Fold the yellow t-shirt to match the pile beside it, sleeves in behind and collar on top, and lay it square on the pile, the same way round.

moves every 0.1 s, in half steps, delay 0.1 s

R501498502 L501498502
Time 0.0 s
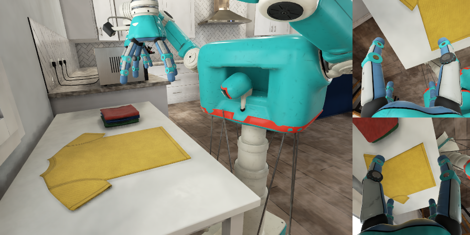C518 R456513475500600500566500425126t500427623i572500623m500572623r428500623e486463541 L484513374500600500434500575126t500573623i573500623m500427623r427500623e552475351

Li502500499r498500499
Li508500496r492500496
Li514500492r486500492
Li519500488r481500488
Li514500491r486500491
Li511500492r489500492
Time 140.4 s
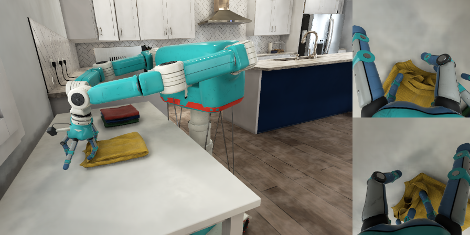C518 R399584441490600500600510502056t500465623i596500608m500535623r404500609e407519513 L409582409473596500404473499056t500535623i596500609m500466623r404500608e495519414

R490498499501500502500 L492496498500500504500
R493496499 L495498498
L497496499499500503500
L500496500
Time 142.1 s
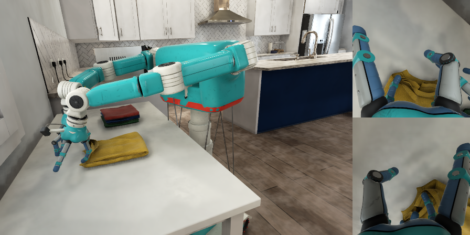C518 R391584438486599499599514501072t500457623i596500608m500542623r404500609e409518510 L403581406463593499407463499072t500543623i596500609m500457623r404500608e494520417

R496478497 L496476500
R497470499 L497468499
R498464501 L497464499
R498460501 L498464501
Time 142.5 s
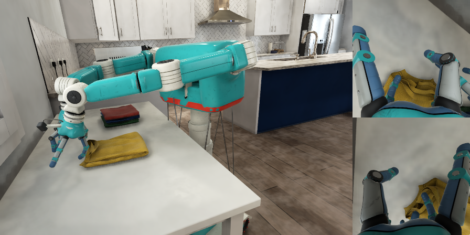C518 R389579438486599499599514501072t500457623i596500608m500543623r404500609e409516509 L402576406463593499407463499072t500543623i596500609m500457623r404500608e492518419

R500464500 L501468502
R503474501 L503474501
R512480505 L511482503501500497500
R526482510 L524486507501500493500
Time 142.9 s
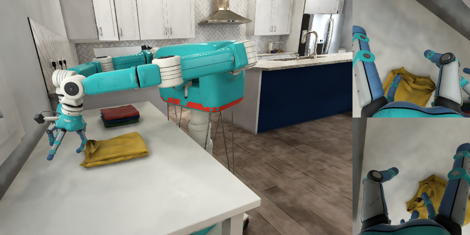C518 R389573437486599499599514501072t500457623i596500608m500543623r404500609e409513509 L401571406463593499407463499072t500543623i596500609m500457623r404500608e493514417

R541484516501500497500 L543488511500500491500
R555488520500500496500 L557490516500500488500
R566490525502500495500 L567490518500500484500
R576490529502500495500 L573490521500500484500
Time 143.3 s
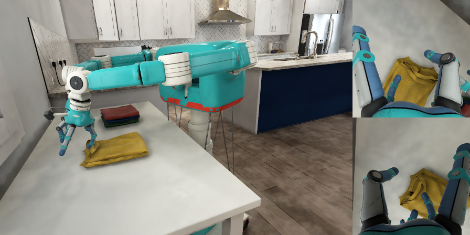C518 R397571440487599499599513501072t500457623i596500608m500543623r404500609e406511513 L410569408469595499405469499072t500543623i596500609m500457623r404500608e499512406

R578490530502500495500 L577490523500500484500
R578492530502500495500 L580494524501500481500
R575494527499500494500 L575494524502500483500
R569496526499500494500 L570494523501500486500
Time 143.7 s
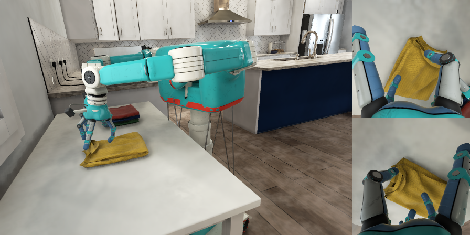C518 R416569447491600499600509501072t500457623i596500608m500543623r404500609e404511517 L428568413483598499402483499072t500543623i596500609m500457623r404500608e507508396

R561496523502500495500 L564496520499500487500
R553498521 L556498519500500488500
R547500519501500497500 L548500517502500492500
R544502517501500497500 L545502516501500493500
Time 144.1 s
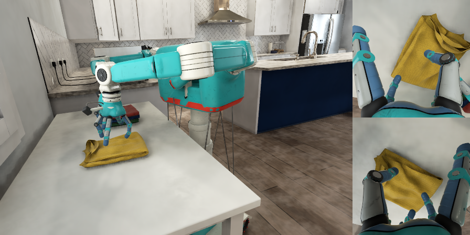C518 R429568451495600499600505501072t500457623i596500608m500543623r404500609e403512519 L442568417491600500400491499072t500543623i596500609m500457623r404500608e513506390

R541504516501500497500 L543504515499500494500
R537508516501500497500 L540506514499500494500
R534510515501500497500 L537508514502500495500
R533510514 L535510513502500495500
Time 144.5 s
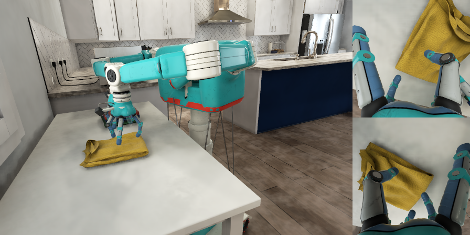C518 R437570455497600500600503501072t500457623i596500608m500543623r404500609e403514518 L451569420496600499400496499072t500543623i596500609m500457623r404500608e517506387

R532510512499500498500 L532510512500500496500
R529510511498500497500 L530510513500500496500
R526510510 L527510512
R525510511 L525510509501500497500
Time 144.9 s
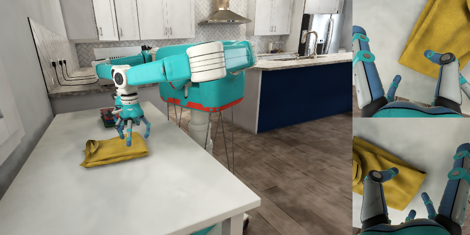C518 R443573457499600499600501501072t500457623i596500608m500543623r404500609e404516518 L458572423499600500400499498072t500543623i596500609m500457623r404500608e519507386

R519508510502500499500 L523508508
R517508509 L521508509499500498500
R513506507 L516506507
hold
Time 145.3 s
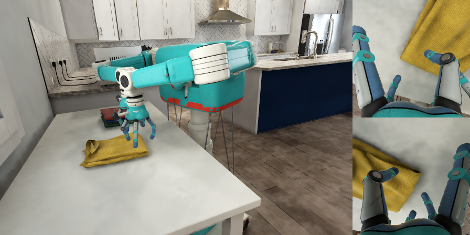C518 R448575459499600500600501501072t500457623i596500608m500543623r404500609e404518517 L462575424500600500400500499072t500543623i596500609m500457623r404500608e521508384

hold
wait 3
L499496503
hold
hold
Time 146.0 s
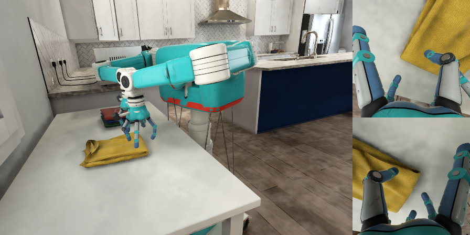C518 R448575459499600500600501501072t500457623i596500608m500543623r404500609e404518517 L462575425500600500400500498072t500543623i596500609m500457623r404500608e521508384

hold
R504502500498500501500t500508500m500492500 L503502501t500492500m500508500
R507506501t500504500m500495500 L505508502499500503500t500496500m500505500
R510512501497500504500t500515497i497500503m500478495r502500502 L505512502498500505500t500485497i497500503m500521495r502500502
R511514499498500505500t500505500i501500500m500495500r500500499 L505512502498502505500t500495500i500500499m500505500r501500500
